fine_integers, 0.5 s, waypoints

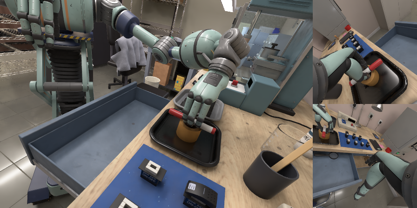R 452 46 345, 0 0 -100, 100 0 0, 96, tips 15 -12 123, 21 106 124, 4 106 125, -13 107 122. L 662 379 214, 0 0 -100, -54 84 -1, 12, tips 15 -32 124, 21 -60 125, 4 -59 125, -13 -56 122. Camera 903 140 431, -76 40 -52, 36 92 18
45183,4591,34544,22197,22218,-7,9600,1492,-1201,12307,2112,10563,12425,393,10631,12533,-1256,10666,12164,66225,37885,21446,-8901,30117,-84,1219,1550,-3242,12399,2138,-6010,12534,440,-5912,12463,-1262,-5630,12191

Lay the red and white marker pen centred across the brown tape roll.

45172,4624,34459,22198,22218,-2,9600,1492,-1200,12307,2112,10562,12425,393,10631,12533,-1256,10666,12164,66248,37878,21447,-8898,30116,-110,1701,1568,-2993,12438,2123,-6244,12542,436,-6205,12467,-1268,-5851,12204
